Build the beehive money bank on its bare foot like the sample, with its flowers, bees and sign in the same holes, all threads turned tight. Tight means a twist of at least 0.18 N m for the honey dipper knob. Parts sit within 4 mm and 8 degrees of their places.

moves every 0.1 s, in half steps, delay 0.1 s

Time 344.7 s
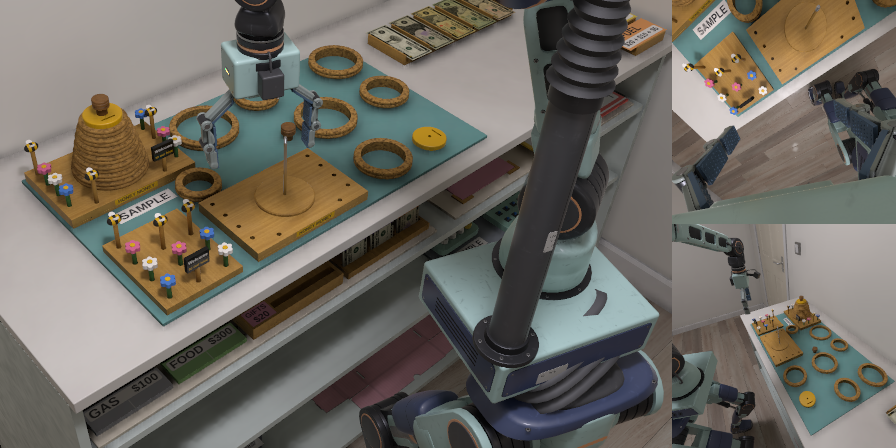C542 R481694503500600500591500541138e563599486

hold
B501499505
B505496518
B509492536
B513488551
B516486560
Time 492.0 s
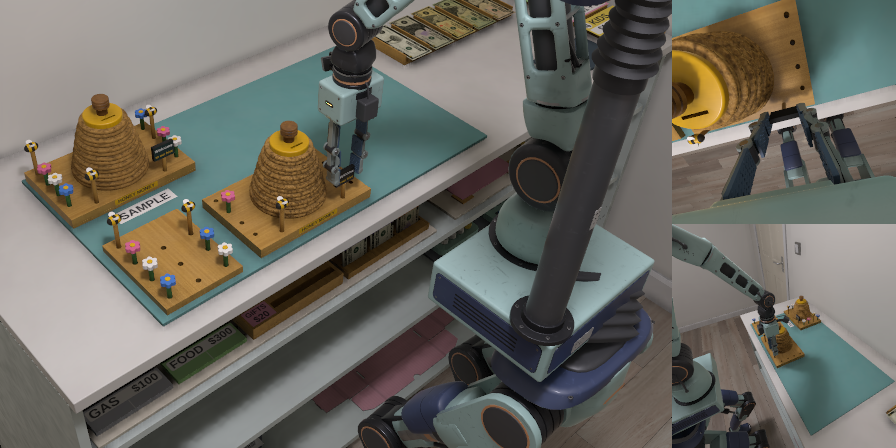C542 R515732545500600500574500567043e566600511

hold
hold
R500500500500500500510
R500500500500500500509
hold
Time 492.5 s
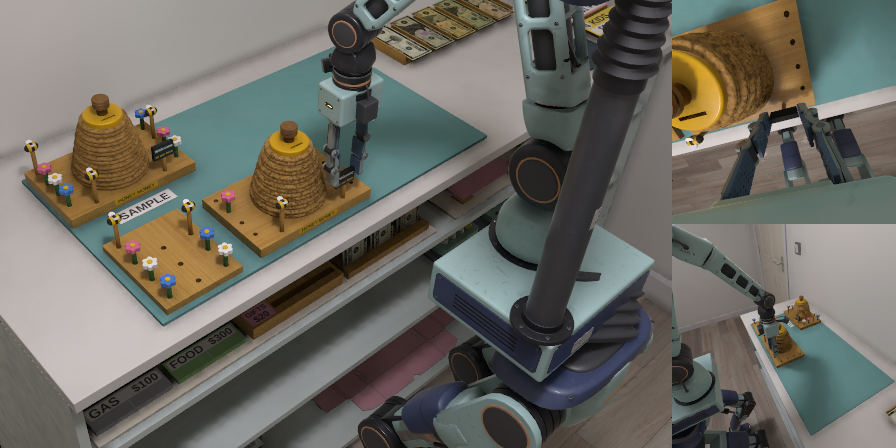C542 R515732545500600500574500567052e566600511

hold
R500490500
R500470500
R492450490500500500485
R480440474
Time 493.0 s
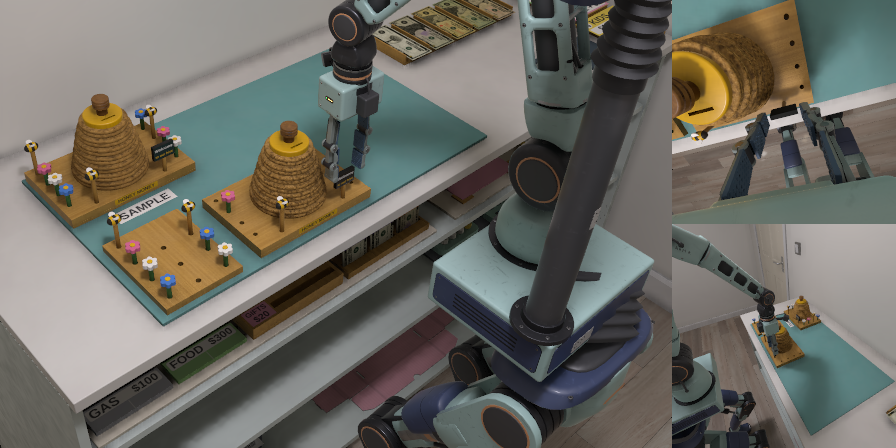C542 R514726544500600500574500567046e569598508

R465450452
R450478432
R434496426
R425502430
R413500443
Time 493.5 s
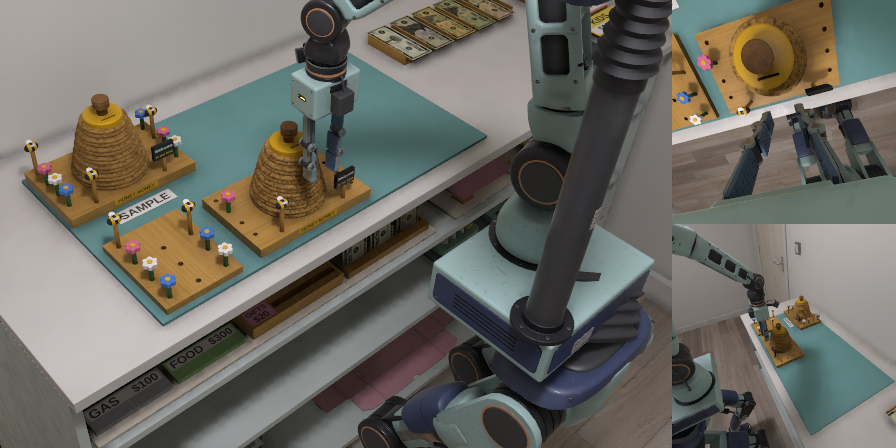C542 R500720528500600501574499567037e566598504

R406502462
R399502477498498501500
R399500486
R397500491
R396502494
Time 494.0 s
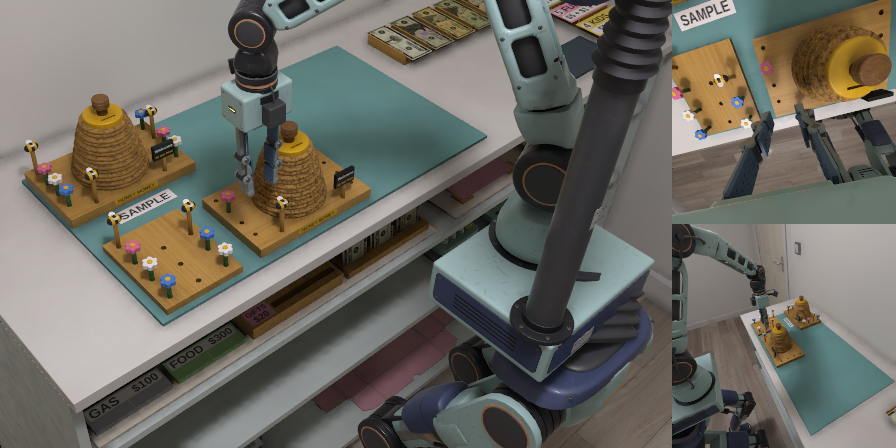C542 R473720521501600500573499568037e547607509

R396502496
R401500496
R418506495
R446518496
R476520499e482518510
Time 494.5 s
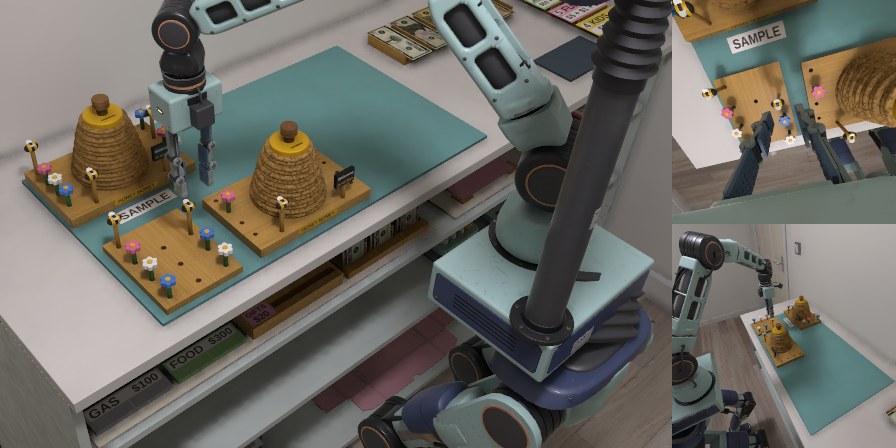C542 R449722519501600500573499568037e530619511

hold
R498500501
hold
hold
R501514502
R501528502
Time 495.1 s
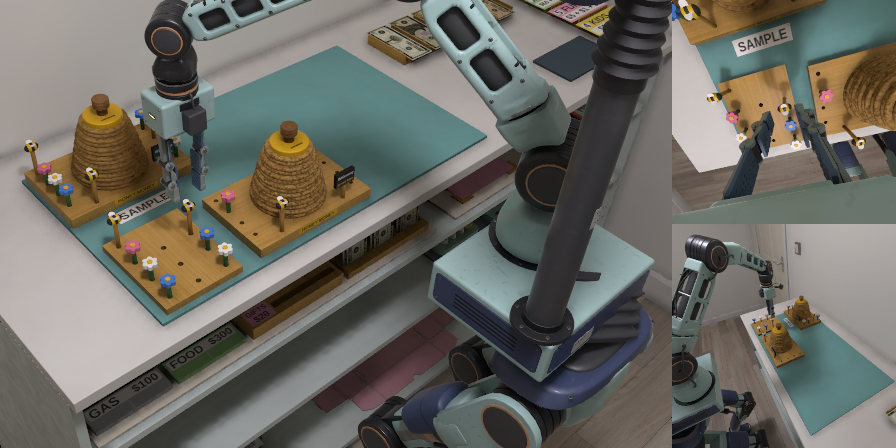C542 R448723519500600500573500568037e529620513

R500536500
R502532499
R500528500
R500526500
R500516500
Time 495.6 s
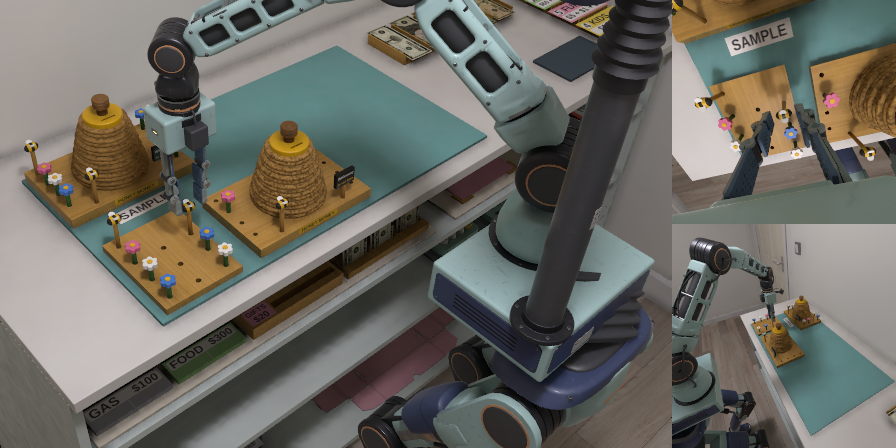C542 R449732519500600500573500568037e526623513

hold
hold
R500498500500500500477
hold
hold
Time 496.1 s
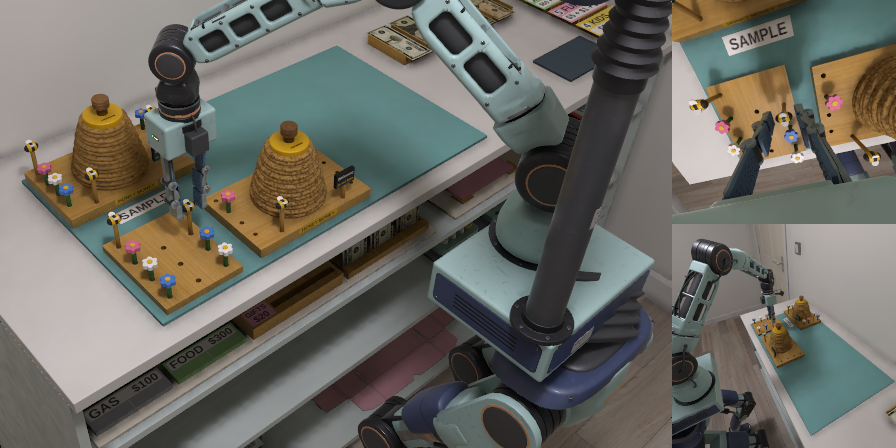C542 R449733519500600500573500568026e526623513

hold
hold
hold
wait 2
R500486500
R501468502
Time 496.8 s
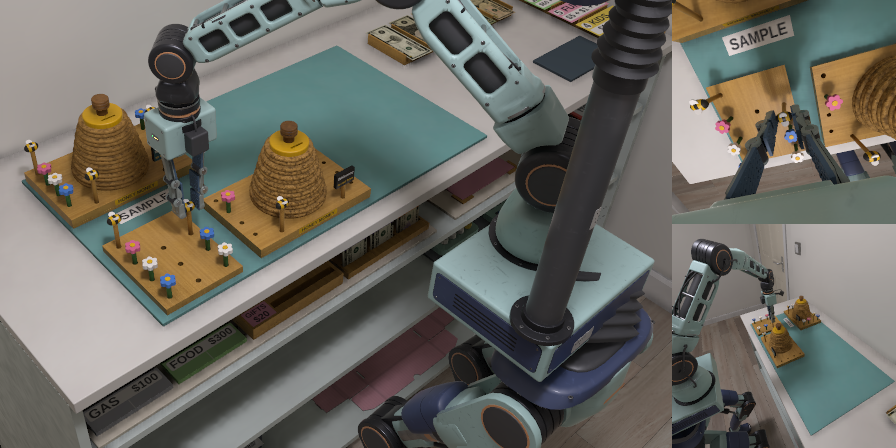C542 R449733519500600500573500568024e527623513

R505456511
R508456525
R517464551
R527478575
R531490585
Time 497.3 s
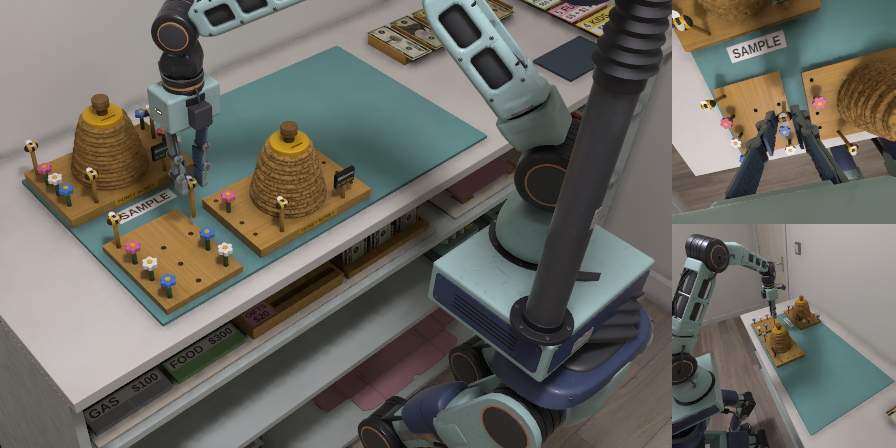C542 R452722528500600500573500568024e532619516

R527500575500502500500
R518516547
R506528515
R500522500
hold
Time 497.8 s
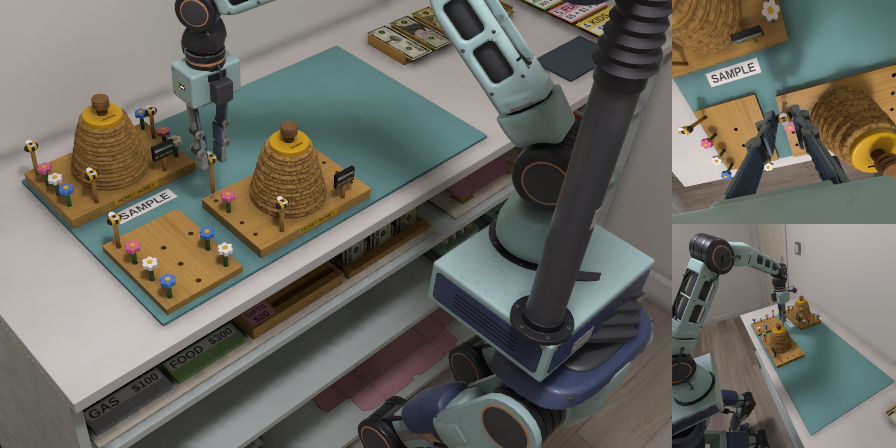C542 R456725541500600499574500567024e534619521

hold
R500500500
R503502497
R505504496
R505506496
R505506496
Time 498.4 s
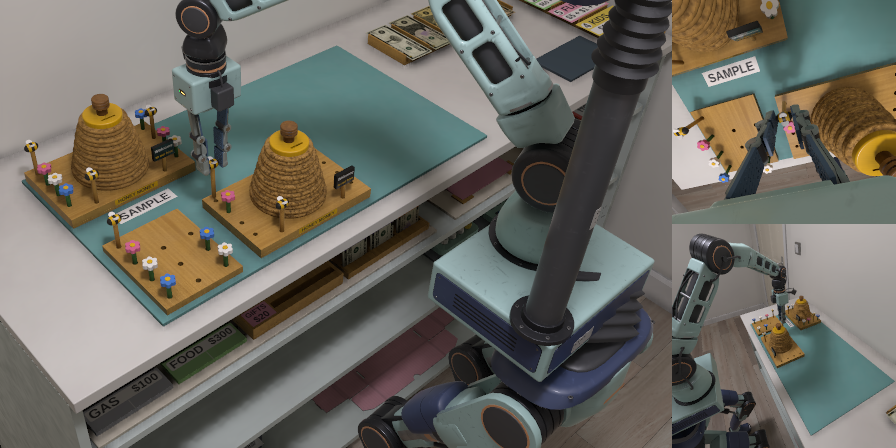C542 R457726540500600500574500567024e534619520

R503506497
R502508499
R500510500
R500510500
R500510500
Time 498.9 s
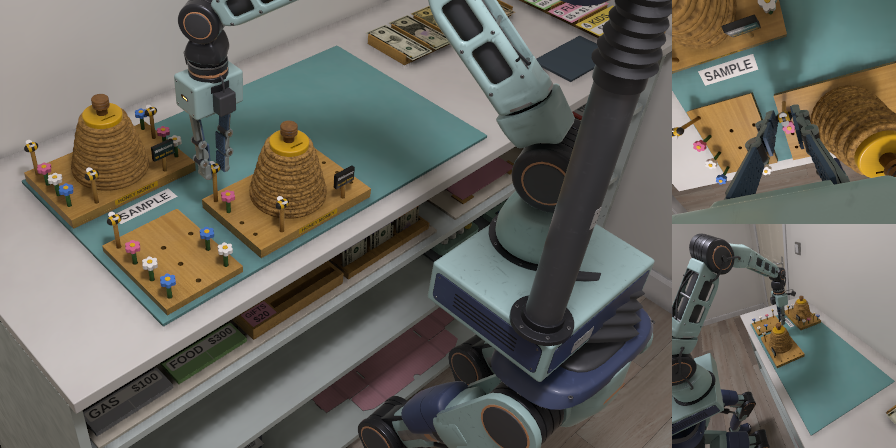C542 R457728540500600500574500567024e534619521

R500510500
R500510500
R500508500
hold
R500502500
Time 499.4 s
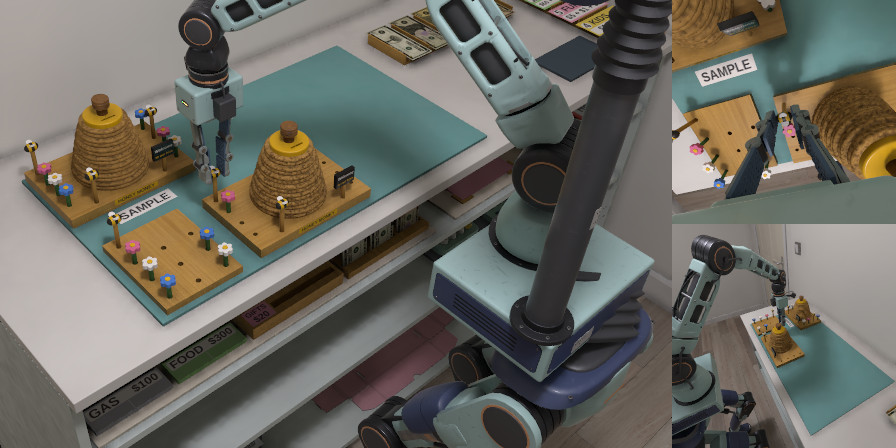C542 R457731540500600500574500567024e533620521

hold
hold
R500500500500500500511
hold
hold
hold
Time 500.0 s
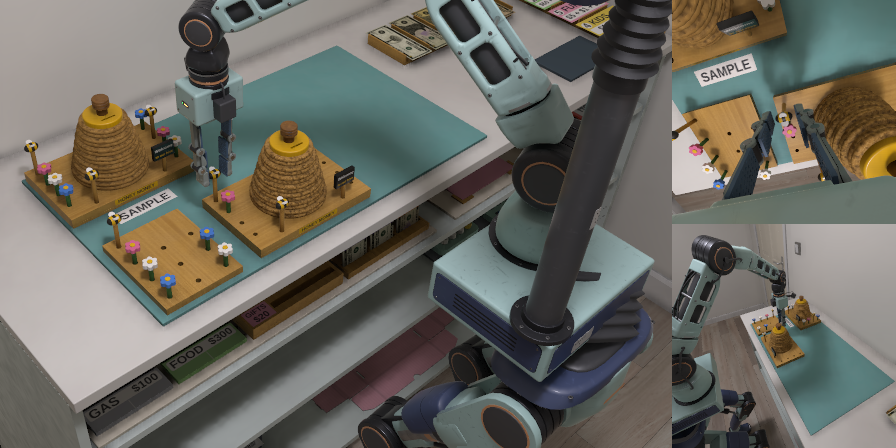C542 R457731540500600500574500567036e533620521

R500496500
R500480500
R499458498
R494436492
R485426480500496500500
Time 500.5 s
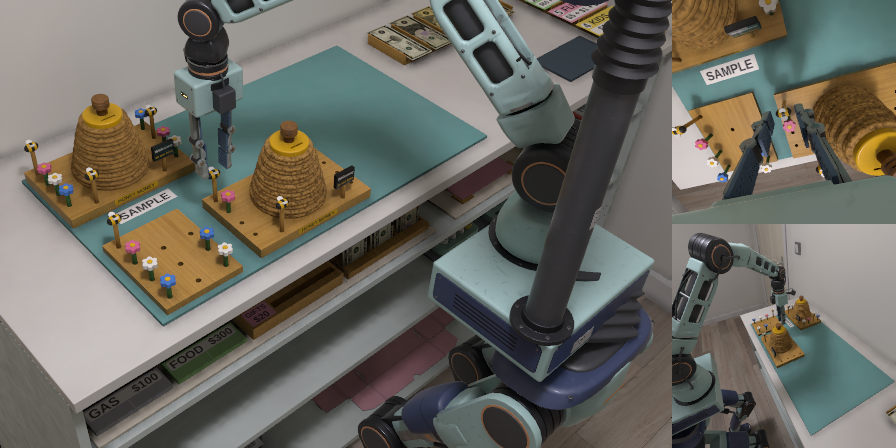C542 R457723539500600500574500567036e535618519

R470458459500484500500
R456502441500474500500
R444528428500470500500
R441532423500468500500
R440534419500468500500
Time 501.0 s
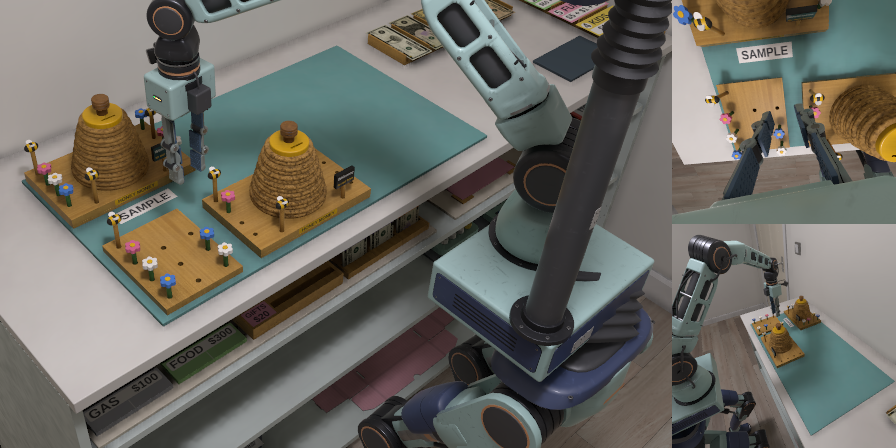C542 R445721523500600500557500582036e527623515

R439534422500470500500
R438532420501468502500
R445530426501470502500
R456524441499478503500
R471516462498486501500
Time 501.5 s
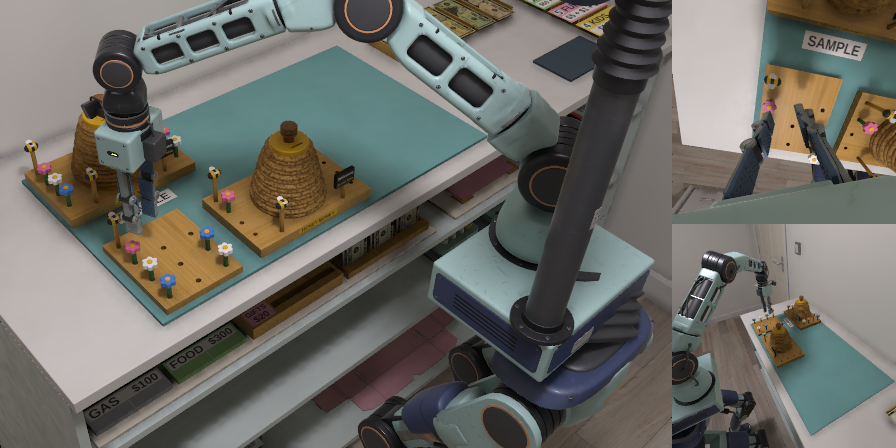C542 R430730503500600500533500594036e514636507

R486506482500492500500
R495502493
hold
hold
hold
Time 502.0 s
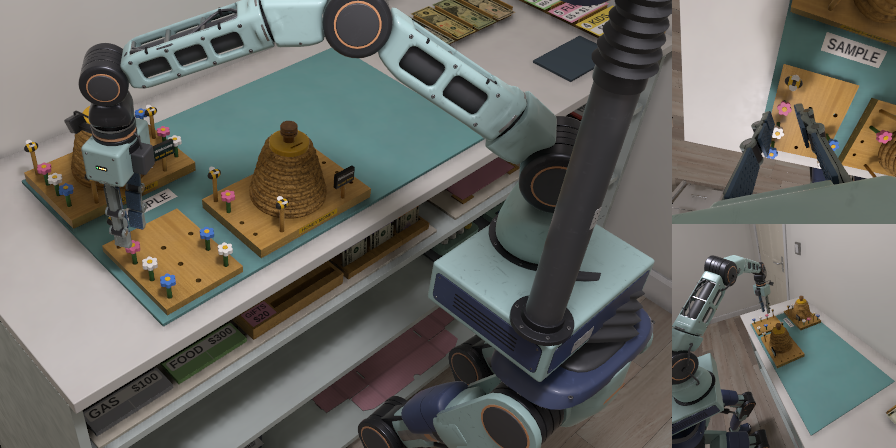C542 R428731500500600500529500596036e513638506

hold
R500518500
R501536502
R499540503
R498532501
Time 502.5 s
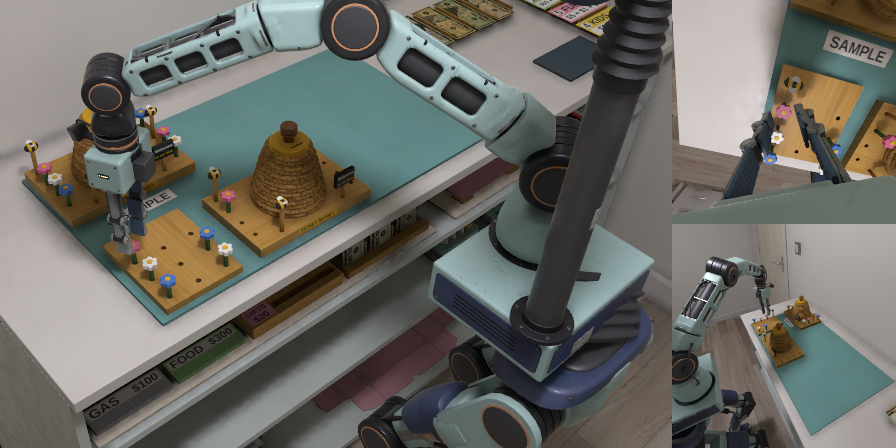C542 R428736501501600500530500596036e511640506

R500518500499500503500
hold
R500498500
R499500498500500500477
hold
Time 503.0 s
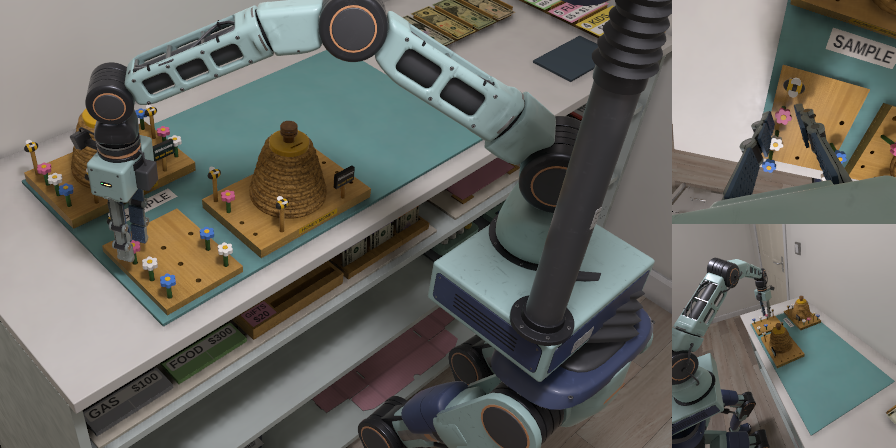C542 R428739500499600500530500596036e511640507

hold
hold
hold
hold
hold
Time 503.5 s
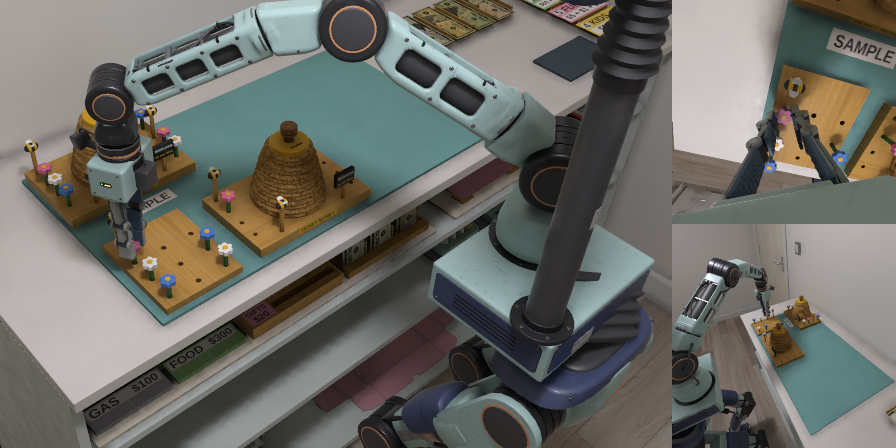C542 R428739500499600500530500596023e511640507

hold
hold
hold
R500482500
R503462501
R511442506e519472509
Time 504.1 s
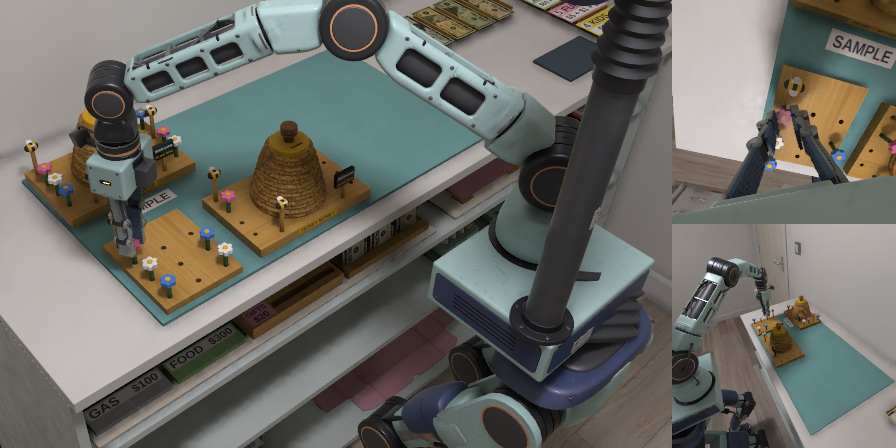C542 R428735501499600500530500596022e512638506

R528436510
R558448524
R587464533
R599472539
R601474538
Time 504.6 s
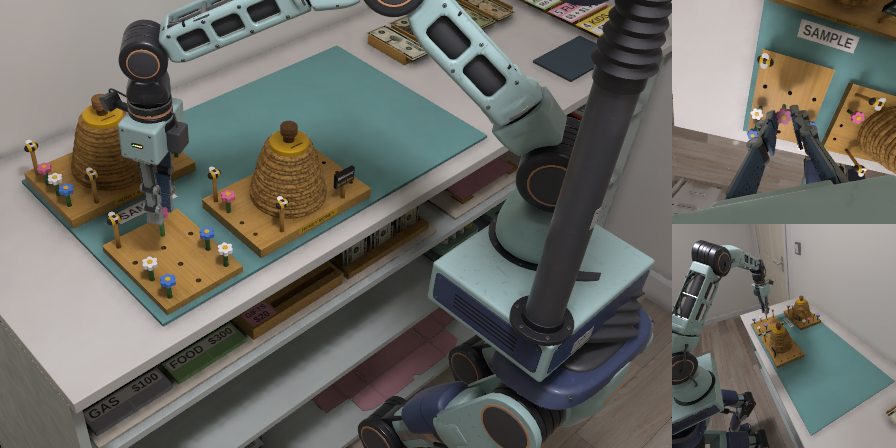C542 R446722508498600500530500596022e528620511

R598476537
R601474538
R598474537
R596474538
R599474539
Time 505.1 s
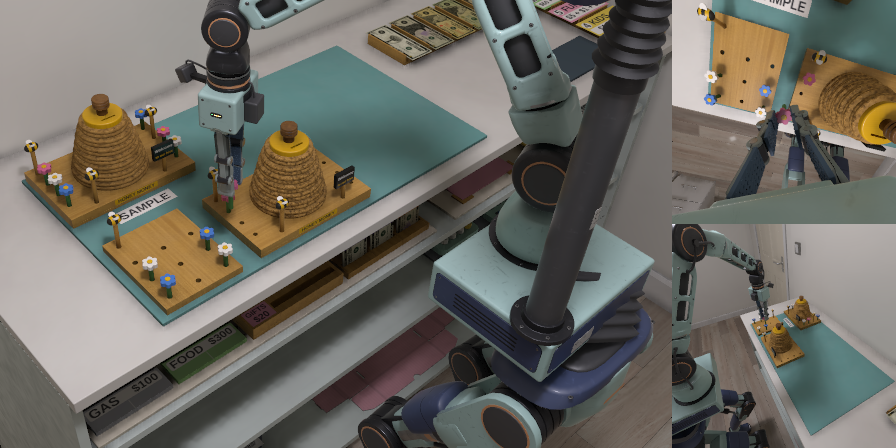C542 R472716518499600500529501596022e551605511

R599474539
R594474543
R590474549
R580474562
R571474576
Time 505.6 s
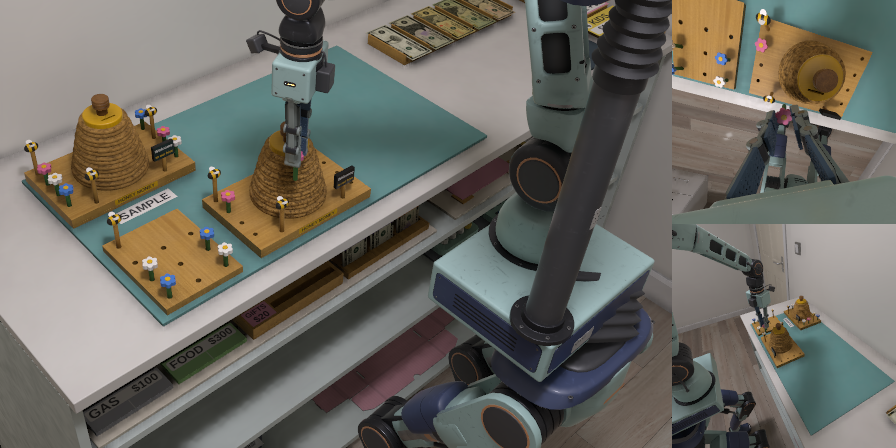C542 R498708531499600500529501596022e571597504

R555474590
R541478598
R530490602501502497500
R525506600
R518542579
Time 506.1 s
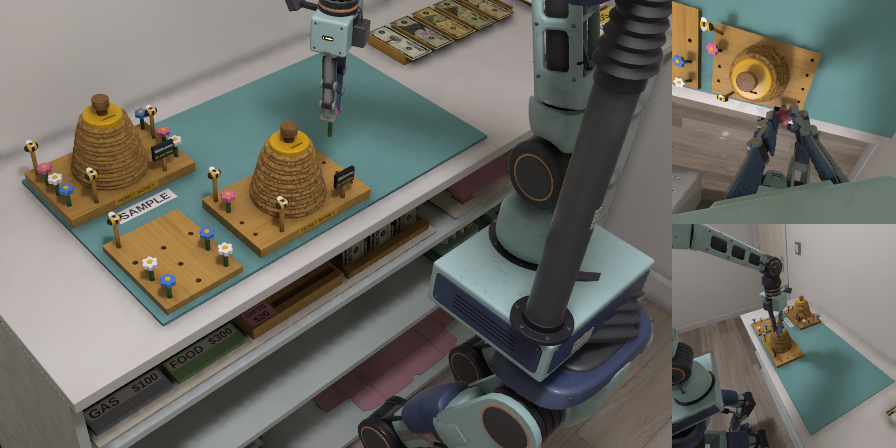C542 R509705557500600499530501595022e572598510

R510578550
R504600524
R501602508
R499580498
R498556496
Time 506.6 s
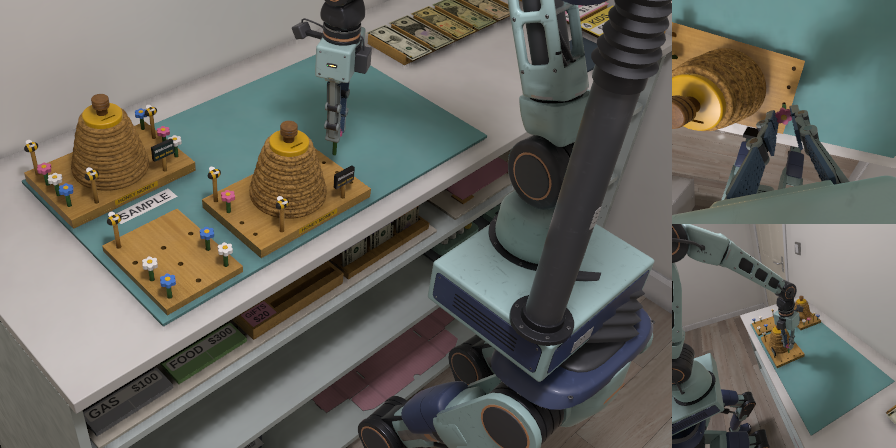C542 R510728564500600499530501595022e564604522

R499526498
R502508499
hold
hold
hold
R504502498
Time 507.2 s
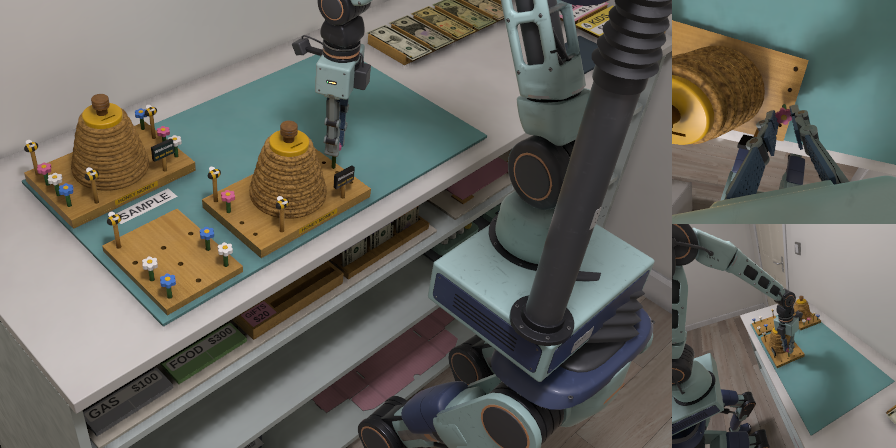C542 R510732564500600500530500595022e563604523

R507504497
R509504496
R507504495
R505506496
R502508499
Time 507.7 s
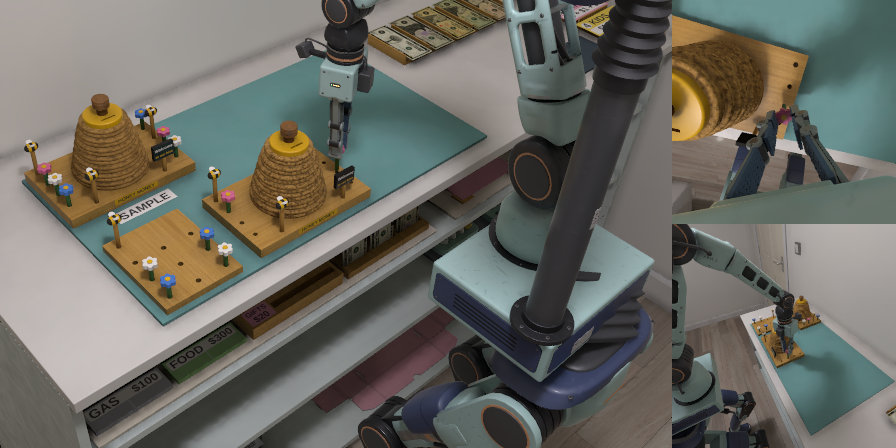C542 R512733563500600500530500595022e564604523

R500510500
R500512500
R500510500
R500510500
R502510499
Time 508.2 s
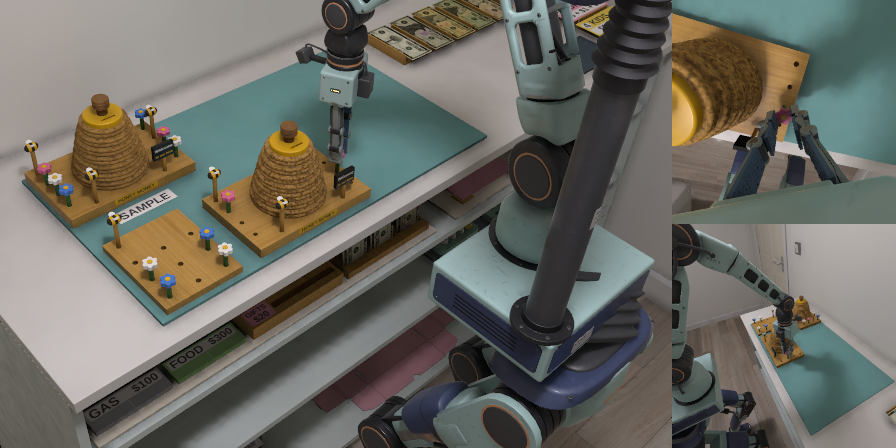C542 R512736563500600500530500595022e562605524

R500508500
R500506500
hold
R500500500
hold
R500500500500500500512
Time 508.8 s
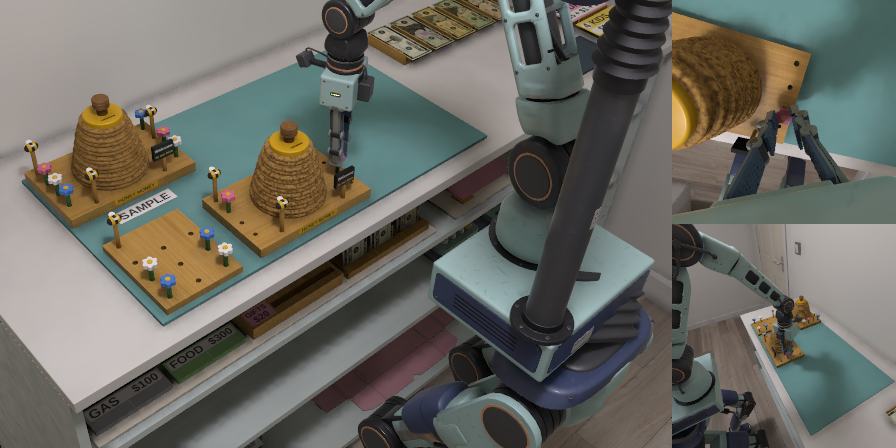C542 R512737563500600500530500595022e562605525

hold
hold
hold
R500496500
R500480500
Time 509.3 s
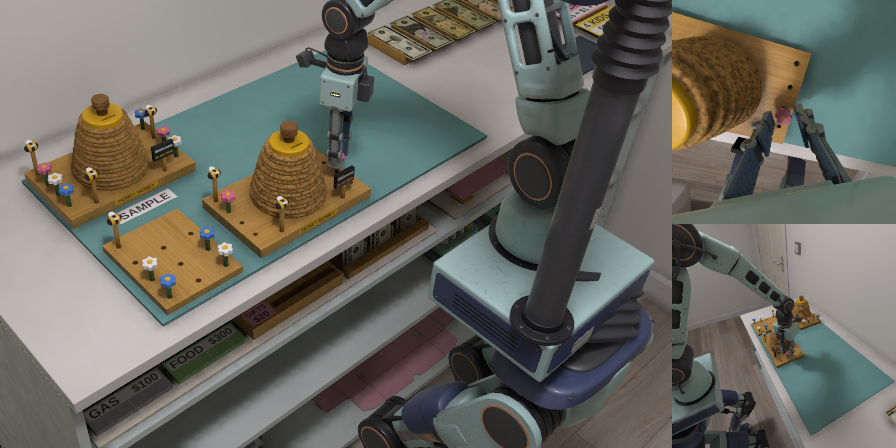C542 R512737563500600500530500595034e562605525

R499462498
R500448478
R500444454500500500503
R501462426
R500486407
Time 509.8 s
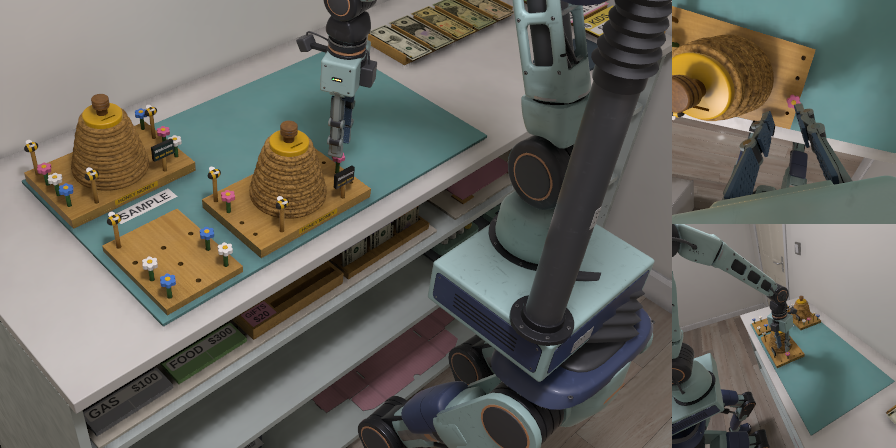C542 R512725554500600500530500595037e568600514

R496496398
R491496402
R478496405
R460496410
R440496423
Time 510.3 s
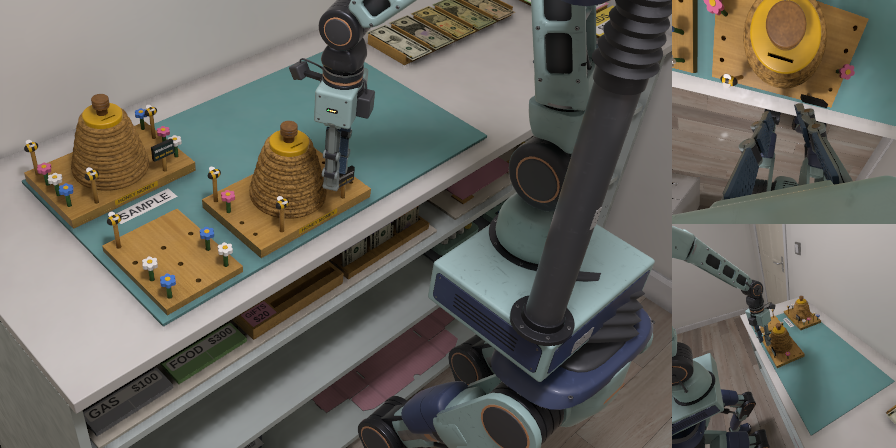C542 R508724527500600501530499595037e571597503

R422496439
R411496459
R403498471
R401498476
R402496478
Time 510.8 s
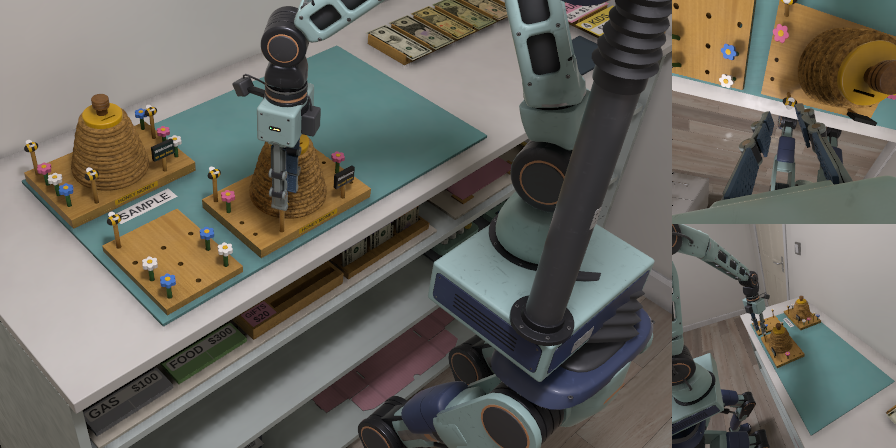C542 R484723516501600500530500595037e555603508

R400496479
R403500482
R412514483
R424530484501498502500
R455540491e457536512
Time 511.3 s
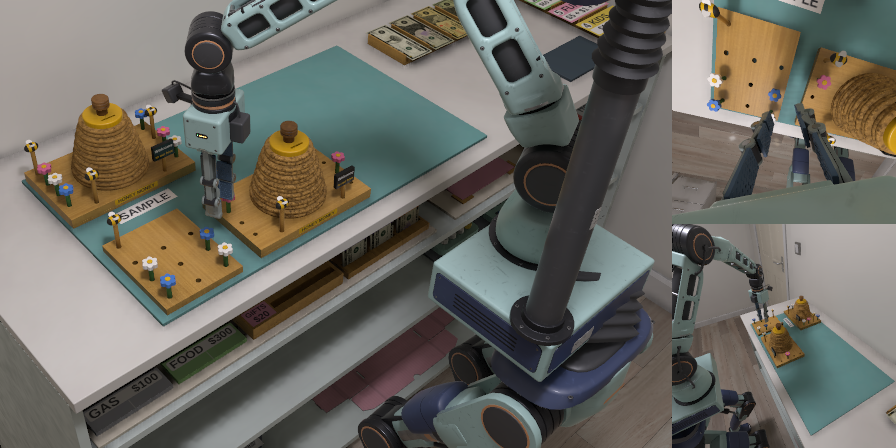C542 R459725511501600500530500595037e536614511

R484538498
R499522503
hold
hold
hold
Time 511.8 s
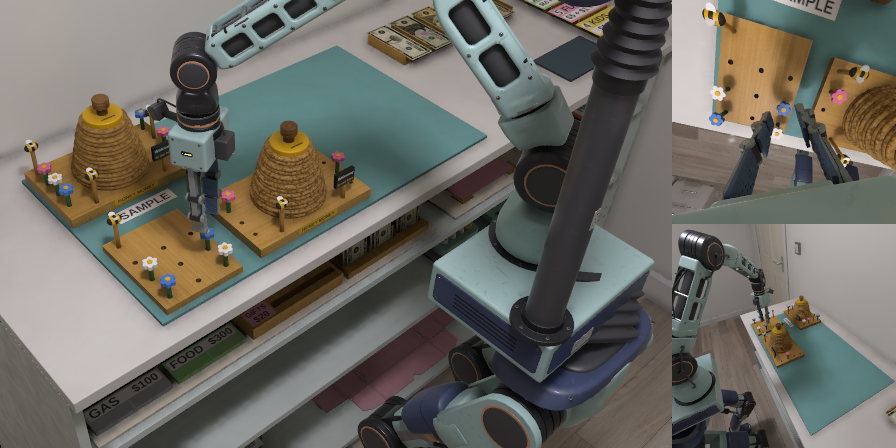C542 R457730510500600500529500596037e533617513

R500518500
R499536498
R499540498
R500534500
R503520501
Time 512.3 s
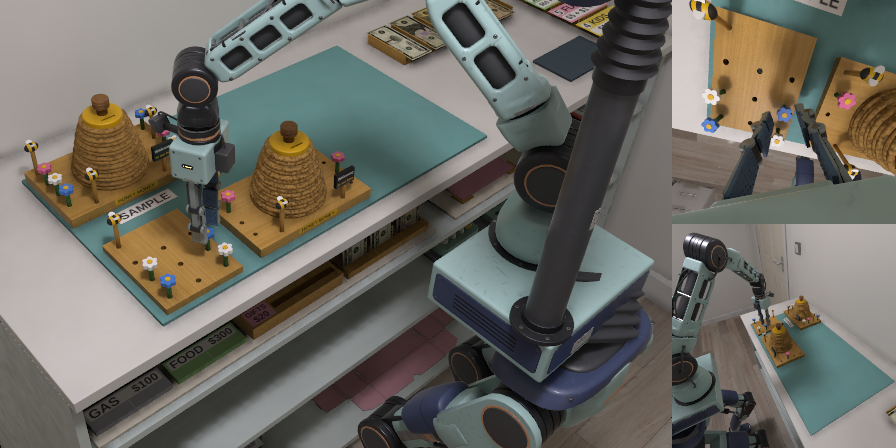C542 R457738510500600500529500596037e530620513

hold
hold
R500498500500500500475
hold
hold
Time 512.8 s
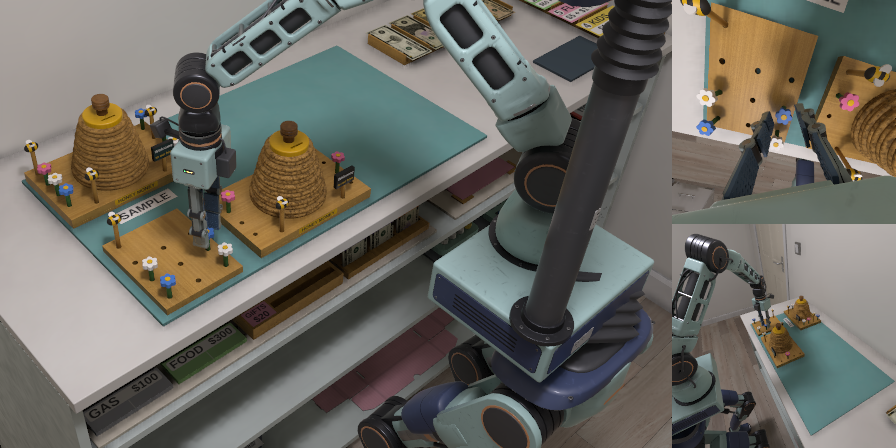C542 R457739510500600500529500596031e530620513

hold
hold
hold
hold
hold
R500486500
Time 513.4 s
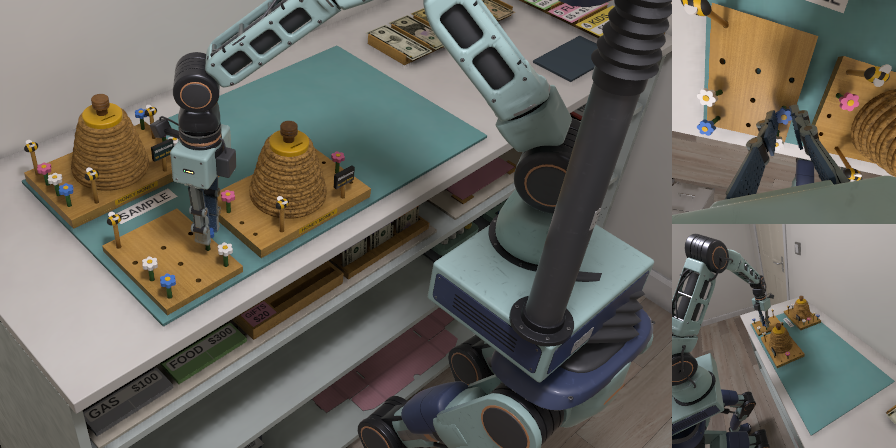C542 R457739510500600500529500596022e530620513

R501472502
R506460504
R518456507
R545464518
R567476530
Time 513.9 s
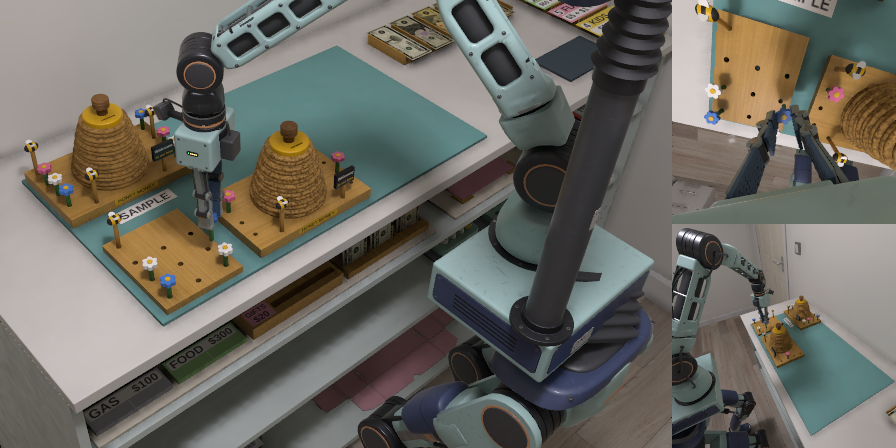C542 R462729512500600501529500596022e538614513

R573490534
R565500531499502498500
R538514519
R513524505
R500520500
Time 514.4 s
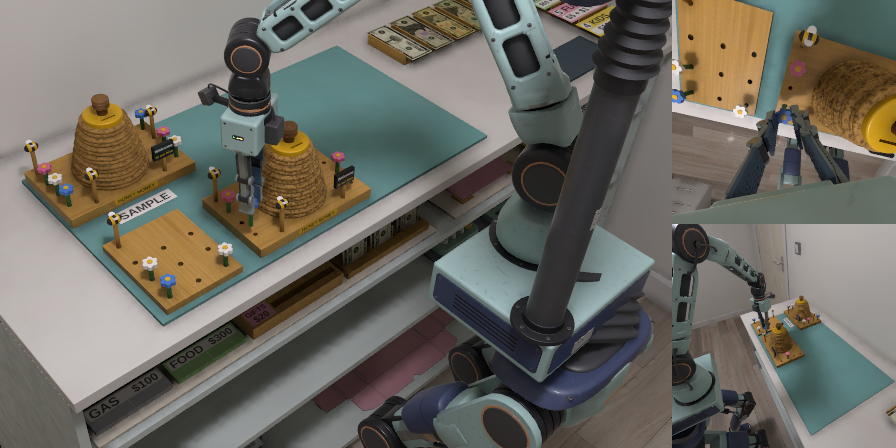C542 R475731519500600500530500595022e546609514

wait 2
R500500500
hold
R504502498
R507504497
R508506499
